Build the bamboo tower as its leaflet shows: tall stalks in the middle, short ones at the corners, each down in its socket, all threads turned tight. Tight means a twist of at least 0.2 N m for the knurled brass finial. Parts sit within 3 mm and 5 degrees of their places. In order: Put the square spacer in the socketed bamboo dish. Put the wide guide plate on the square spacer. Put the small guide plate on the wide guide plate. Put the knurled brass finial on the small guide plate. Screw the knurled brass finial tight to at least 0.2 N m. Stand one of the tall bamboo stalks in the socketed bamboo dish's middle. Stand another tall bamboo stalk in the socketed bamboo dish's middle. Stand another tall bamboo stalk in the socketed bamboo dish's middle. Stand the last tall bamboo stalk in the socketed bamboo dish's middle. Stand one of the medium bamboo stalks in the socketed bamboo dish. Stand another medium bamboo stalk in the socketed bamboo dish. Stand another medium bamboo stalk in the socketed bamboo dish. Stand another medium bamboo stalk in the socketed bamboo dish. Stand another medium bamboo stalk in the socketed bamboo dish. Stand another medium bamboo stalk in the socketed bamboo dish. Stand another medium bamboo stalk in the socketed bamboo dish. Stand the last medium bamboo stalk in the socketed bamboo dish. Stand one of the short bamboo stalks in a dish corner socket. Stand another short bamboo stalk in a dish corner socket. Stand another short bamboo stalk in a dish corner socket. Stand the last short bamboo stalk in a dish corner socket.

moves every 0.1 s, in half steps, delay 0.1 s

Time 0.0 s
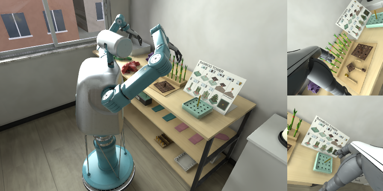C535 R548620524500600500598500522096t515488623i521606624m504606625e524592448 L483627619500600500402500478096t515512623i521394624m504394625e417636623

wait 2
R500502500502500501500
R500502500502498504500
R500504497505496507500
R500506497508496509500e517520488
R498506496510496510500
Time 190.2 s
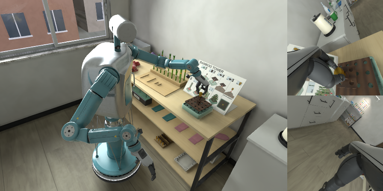C535 R509706382500600500573500431096t515488623i521606624m504606625e419668406 L611680521500600500410500543009t520470624i515437625m506455563e541651582

L498500496500514500500
L498500496500512500500
L498500496500512500500
L500500500500498500500t493464482i507538479
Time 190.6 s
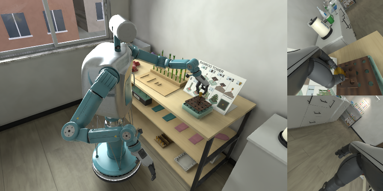C535 R509706382499600500573500431096t515488623i521606624m504606625e419668406 L611680521501600501413500550009t520470624i515436625m506455563e541650583

hold
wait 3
Lt496479492i504523491
Lt499498500i500502500
Lt500501500i500499500
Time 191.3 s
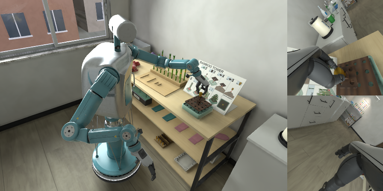C535 R509706382500600500573500431096t515488623i521606624m504606625e419668406 L611680521501600501412500547010t519470624i515436625m506455563e541650583

Lt499501500i500499500
Lt499501500i500499500
Lt499502500i500498500
Lt497507500i500494500m500500502
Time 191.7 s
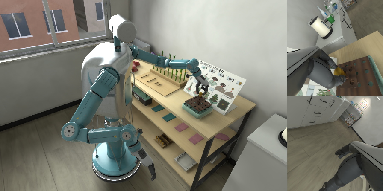C535 R509706382500600500573500431096t515488623i521606624m504606625e419668406 L611680521501600501412500548013t520472624i515434625m506455563e541650583

Lt496507500i500494500m500502507
Lt496504500i500497500m500501506
Lm500500506
L500494500t499499500m500500502
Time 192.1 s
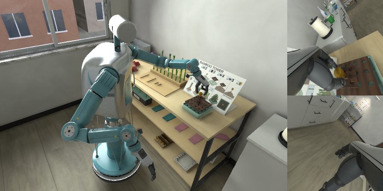C535 R509706382500600500573500431096t515488623i521606624m504606625e419668406 L611680521501600501412500548022t516479624i515428625m506456569e541650583

L500484500m500500502
L500472500m500500502
L500466500m500500502
L498468499m500500502
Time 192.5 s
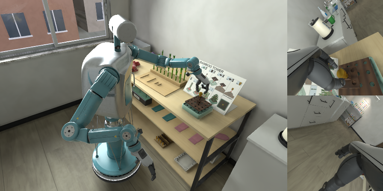C535 R509706382500600500573500431096t515488623i521606624m504606625e419668406 L611676521501600501412500548021t515478624i515428625m506456571e541649583

L498474499m500500502
L500484500m500500502
hold
L500498500m500500501
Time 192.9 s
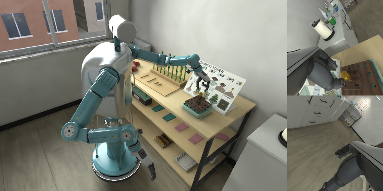C535 R509706382500600500573500431096t515488623i521606624m504606625e419668406 L611671521501600501412500548021t516478624i515428625m506456573e542647582

hold
hold
hold
Le496518483
Le490532468
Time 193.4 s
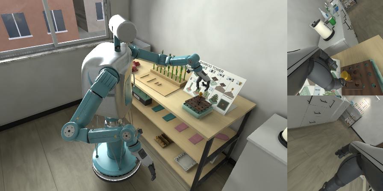C535 R509706382500600500573500431096t515488623i521606624m504606625e419668406 L611671521501600501412500548021t516478624i515428625m506457574e542646582

Le488536464
Le488530464
Le488528464
hold
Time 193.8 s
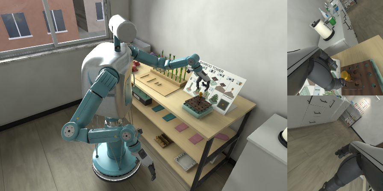C535 R509706382499600500573500431096t515488623i521606624m504606625e419668406 L611671521500600500412500548021t516478624i515428625m506457574e540653575

hold
hold
L494498513500498500500t499496500i500505500
L486498530498496499500e495510537
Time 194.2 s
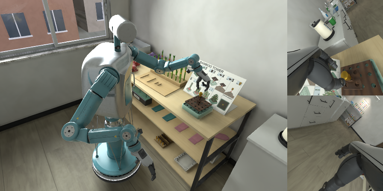C535 R509706382500600500573500431096t515488623i521606624m504606625e419668406 L611671521500600500412500548021t516478624i515428625m506457574e539655573

L475500546494496498500t500496500i500505500e486522558
L466500563493494496500t501491498i501510498m500500499
L455504580490492497500t500499500i500501500m500500501
L448506592490490497500t501493499i501508498m500500499
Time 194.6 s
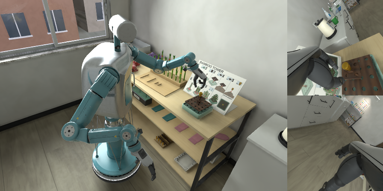C535 R509706382500600500573500431096t515488623i521606624m504606625e419667406 L606671530503600497411504545012t515472624i515435625m506456574e536660583

L444506599488488495500t500503501i500496501m500500501
L444504602485486493500
L443504603484486494500i499495501
L443502603483486496500
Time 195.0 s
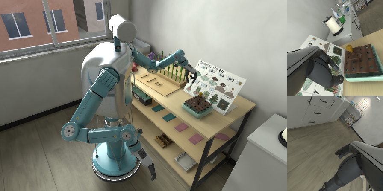C535 R509706382500600500573500431096t515488623i521606624m504606625e419668406 L594672550508599489408512536010t516471624i516436625m506457574e523669602

L445502605481486495500
L447500604481486495500
L449498606481488495500e400514555
L450494607481488495500e403514539
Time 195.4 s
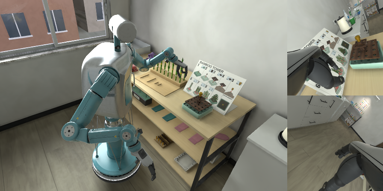C535 R509706382500600500573500431096t515488623i521606624m504606625e419668406 L582672571515596477405521525012t515473624i515434625m506456574e503674619

L452494608481486498500e410512527
L455492608481486498500e421510517
L458488608480488499500e434508508
L459484609482488500500e449504505
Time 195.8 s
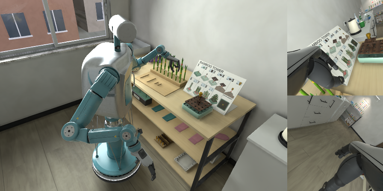C535 R509706382500600500573500431096t515488623i521606624m504606625e419668406 L572670593521591465404527513013t515473624i515434625m506456575e483677625

L461482610480488502500
L463480610481488505500
L466476610481488505500
L471472611482486506500
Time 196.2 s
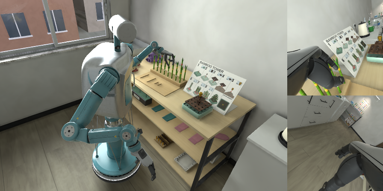C535 R509706382500600500573500431096t515488623i521606624m504606625e419668406 L563666615524586455404527501013t515473624i515434625m506456575e475677626

L473470610484486507500
L476468610485488509500
L478468609484488510500
L479468607485488511500
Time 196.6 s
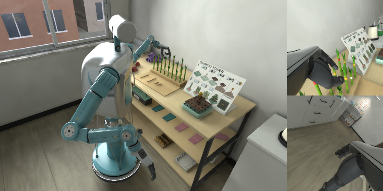C535 R509706382500600500573500431096t515488623i521606624m504606625e419668406 L557659638525581446403522489013t515473624i515434625m506456575e474670632

L479468607487486513500
L479470610488486511500
L478478611488484511500
L478488611488484511500
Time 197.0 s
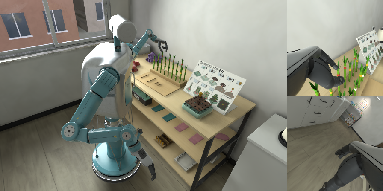C535 R509706382500600500573500431096t515488623i521606624m504606625e419668406 L552652661524576440403513478013t515473624i515434625m506456575e477657641

L480514600488484511500
L484538585490484510500
L498558550492486509500
L509562515495490506500
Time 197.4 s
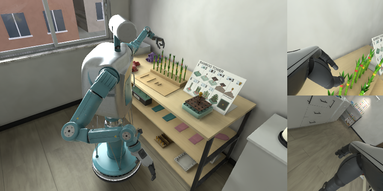C535 R509706382500600500573500431096t515488623i521606624m504606625e419668406 L548654681525571435406503467013t515473624i515434625m506456575e481643646

L514550493
L510530488
L505514491
hold
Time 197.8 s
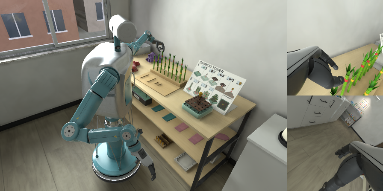C535 R509706382499600500573500431096t515488623i521606624m504606625e419668406 L550663682526571434407500463013t515473624i515434625m506456575e482646645

hold
L503514484
L507526470
L508528468
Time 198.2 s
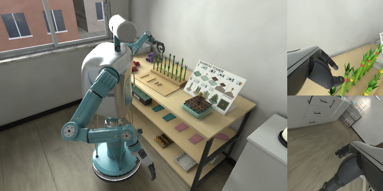C535 R509706382500600500573500431096t515488623i521606624m504606625e419668406 L550665680526571434407500463013t515473624i515434625m506456575e481649644

L508522475
L504512485
hold
L500500500
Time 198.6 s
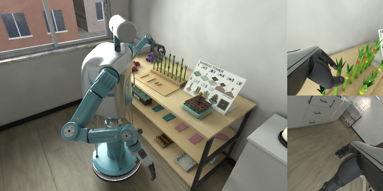C535 R509706382499600500573500431096t515488623i521606624m504606625e419668406 L552670675526571435407500463013t515473624i515434625m506456575e479656641

hold
hold
Le484490507
Le470480511
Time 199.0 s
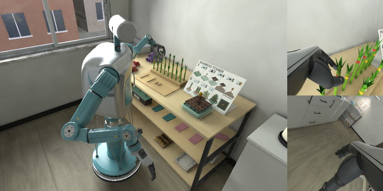C535 R509706382500600500573500431096t515488623i521606624m504606625e419668406 L552670675526571434407500463013t515473624i515434625m506456575e479656641

Le470478511
Le474474512
Le477476509
Le477474509
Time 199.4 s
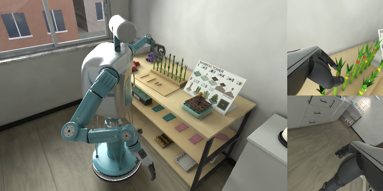C535 R509706382500600500573500431096t515488623i521606624m504606625e419668406 L552670675526571434407500463013t515473624i515434625m506456575e473651644

Le480474509
hold
hold
hold
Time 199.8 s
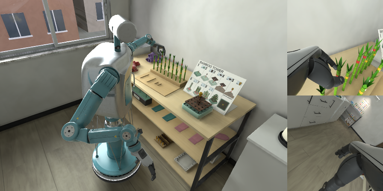C535 R509706382500600500573500431096t515488623i521606624m504606625e419668406 L552670675526571434407500463013t515473624i515434625m506456575e470646646

Lt500496500i500503500
Lt499495500i500505500
Li500505500
Lt500496500i501505500
Lt500496500i500505500
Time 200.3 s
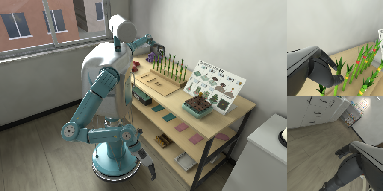C535 R509706382500600500573500431096t515488623i521606624m504606625e419668406 L552670675526571434407500463006t515469624i515438626m506456574e470646646

Lt500496500i500505500
Lt500496500i500506500
Lt501497499i501504499
Lt501493498i501507497m500500497
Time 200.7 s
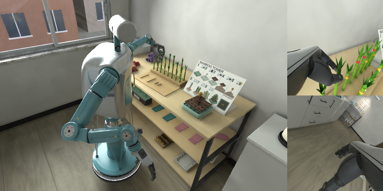C535 R509706382500600500573500431096t515488623i521606624m504606625e419668406 L552670675526571434407500463002t515466625i516442626m506456574e470646646

Lt501489496i502511495
L500498500i502510496m500500497
L500484500t501488496i502511496m500500497
L500466500m500500497
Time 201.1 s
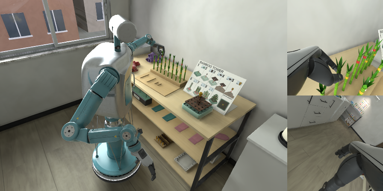C535 R509706382500600500573500431096t515488623i521606624m504606625e419668406 L552670675526571434407500463000t515465624i516443625m506456572e470646646

L500446500m500500497
L498430499
L496410499m500500497
L490396497
